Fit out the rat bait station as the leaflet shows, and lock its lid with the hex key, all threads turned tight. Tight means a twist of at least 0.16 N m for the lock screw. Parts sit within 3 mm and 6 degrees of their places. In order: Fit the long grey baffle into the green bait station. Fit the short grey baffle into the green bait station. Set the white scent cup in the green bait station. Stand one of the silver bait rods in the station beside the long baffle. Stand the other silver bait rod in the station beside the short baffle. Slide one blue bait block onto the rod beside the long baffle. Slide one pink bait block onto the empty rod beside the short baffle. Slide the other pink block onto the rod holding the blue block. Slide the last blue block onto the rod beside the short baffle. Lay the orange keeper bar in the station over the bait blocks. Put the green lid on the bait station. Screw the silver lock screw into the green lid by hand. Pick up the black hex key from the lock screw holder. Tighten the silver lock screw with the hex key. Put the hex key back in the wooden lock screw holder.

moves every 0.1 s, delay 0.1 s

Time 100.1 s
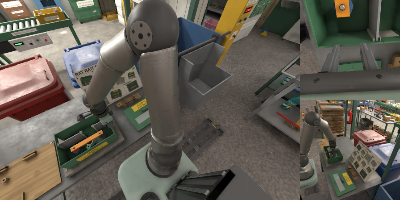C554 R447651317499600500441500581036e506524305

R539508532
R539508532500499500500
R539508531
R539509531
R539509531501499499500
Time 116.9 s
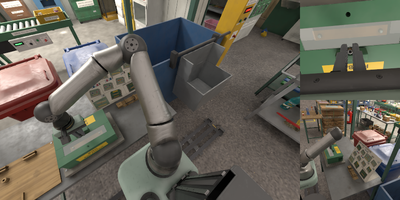C554 R416644296500600499419500442008e488553340

R506503493500488500500
R511505487500478499500e498510507
R515506482499470498500e496514509
R516507481499467499500e495513508
R516506482499468499500e495512507
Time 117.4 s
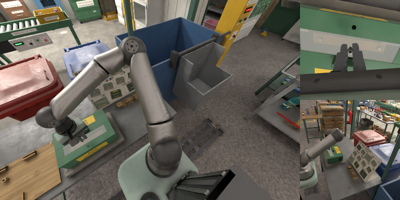C554 R420645291502600499440500420008e487557343

R512505486499475499500
R507504490499484499500
R504502495500492499500
hold
hold
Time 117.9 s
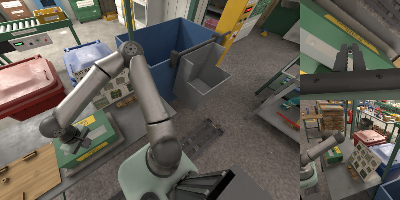C554 R426648284504600499477500403008e485561345

R497501501501501497500
R494503501502501495500
R495505500
R499505501
R500504501
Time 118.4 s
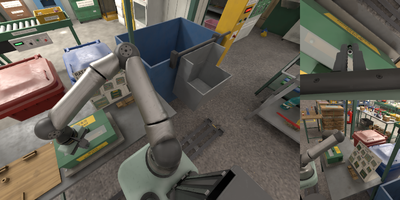C554 R424649284508600501477503403008e481562343

R500504500
R500504499
R500503500
hold
R500501500500502500500
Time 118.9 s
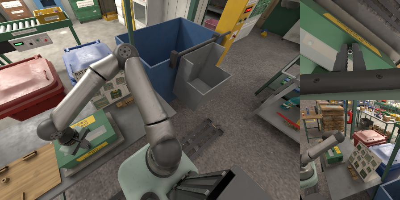C554 R424651284508600501476503403008e480563344

R500500500500513500500
R500500500500527500500
R499500499500540500500e505487493
R499500499500549500500
R499500500500553500500
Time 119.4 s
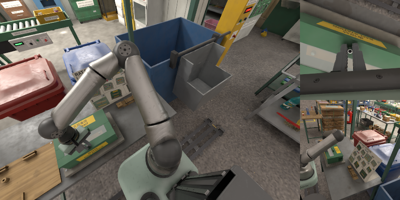C554 R424651284508600498442503419008e482559341

R499499500500553500500e508478485
R499499500500553500500
R499499500500554500500
R499499500500553499500
R499499501500553499500e506476473
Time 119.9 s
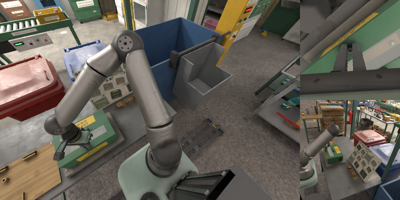C554 R423652284502600491400503506008e486546332

R500499501501553500500
R500499501501554500500
R500499501500553499500e502479467
R500499501500553499500
R500499501500553499500
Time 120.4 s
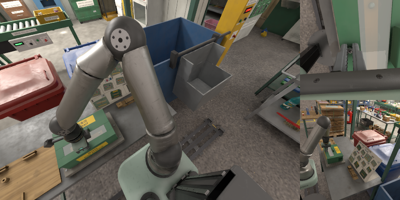C554 R423652284494600493453503588008e488533315

R501499501500554500500
R501499501500554500500e498490470
R501499501500553499500
R501499501500553499500
R501499500500553500500
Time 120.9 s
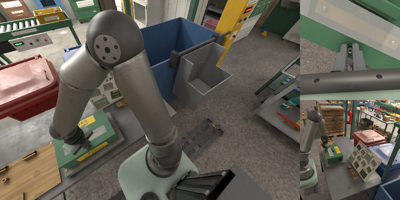C554 R423652285491600501550504586008e487526298

R501499500500553500500
R501499500500553500500
R501499500500554500500
R501499500500554500500e495501492
R501499499500553500500
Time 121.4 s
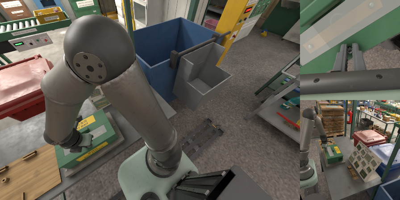C554 R423652285497600508600503502008e484525287

R501499499500553501500
R501499499500554501500
R501499499500552500500
R500499499500540500500
R500499499500527501500
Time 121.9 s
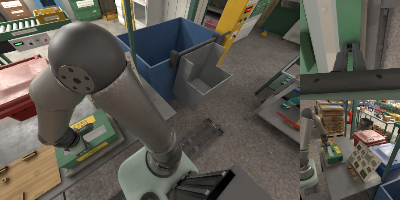C554 R424652285505600507555503417008e481526283

R500499499500522501500
R500499500500522500500e498500489
R500500500500522500500e496500477
R500500500500521500500e495500468
R500500500500521500500e494502465
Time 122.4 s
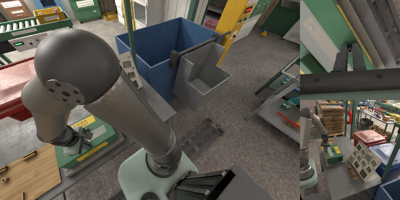C554 R424652285508600504511503401008e480526277

R500500500501519500500e495503469
R500499500501511500500
hold
hold
R500499500500500500511
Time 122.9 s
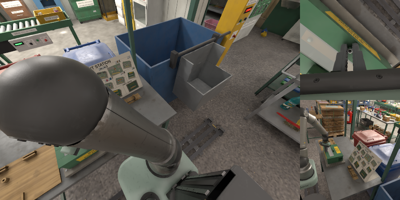C554 R424652284509600502485503401008e478527266

hold
hold
hold
R500500500500496501500e500500496
R499500500499483502500e502500494
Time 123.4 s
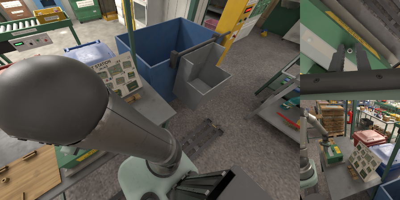C554 R424652284508600502485503401019e478526266

R499500501499470503500
R499500501498458503500
R500500501498450503500
R499500500497447502500
R500500499497447501500
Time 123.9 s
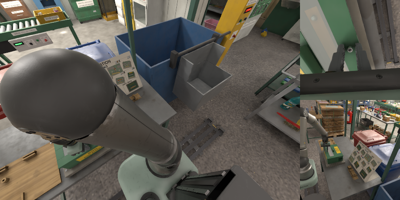C554 R424652285502600502545501411019e481525268

R500500500498447501500
R500500500499446500500
R500500500500446500500
R500500500500447500500
R500500500500447500500
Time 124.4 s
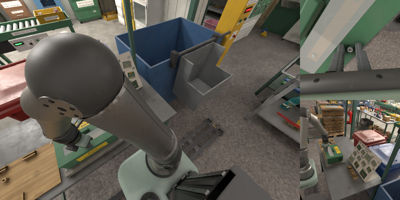C554 R424652285500600500600500493019e482524274

R500500500500447500500
R500500500500447500500
R500500500500447500500
R500500500500446500500
R500500500500446500500
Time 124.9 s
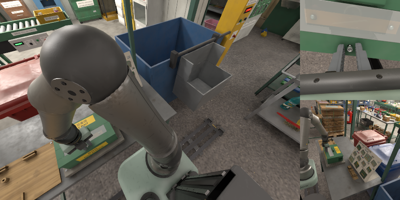C554 R424651285500600500559500581019e483524279

R500500500500447499500
R500500500500447499500
R500500500500447500500
R500500500500447500500
R500500500500447500500
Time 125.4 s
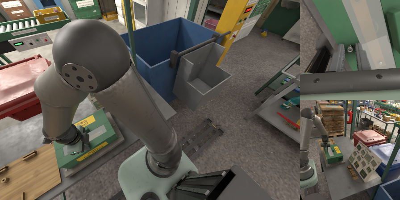C554 R423651285500600500462500593019e483525284

R500500500500446500500
R501500500500446500500
R500500500500447500500
R500500500500447500500
R500500500500447500500
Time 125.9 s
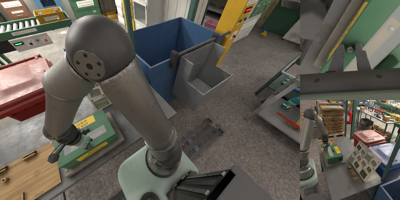C554 R424651285500600500401500516019e484526290

R500500500500447500500
R500500500500447500500
R500501500500446500500e500503513
R500501500500449500500
R500500500500458500500e501506518
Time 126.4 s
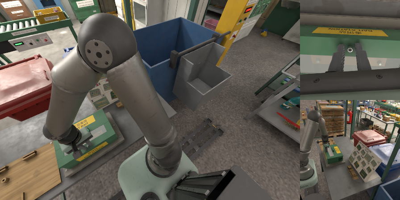C554 R424652285500600500435500424019e485527298

R500500500499469500480
R500500500499484500500
hold
R500500500
hold
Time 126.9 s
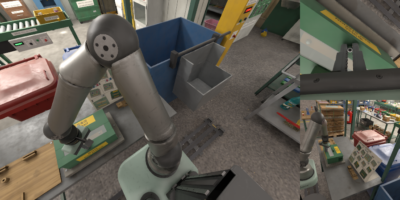C554 R424652285500600500477500403008e485529304

hold
R500500500500514500500
R500500500500529500500
R500500500500541500500
R500500500500549500500
R500500500500552500500
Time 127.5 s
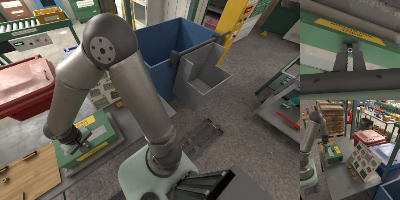C554 R424652284500600500442500419008e485528300

R500500500500553500500
R500500500500553500500
R500500500500553500500
R500500500500554500500
R500500500500554500500
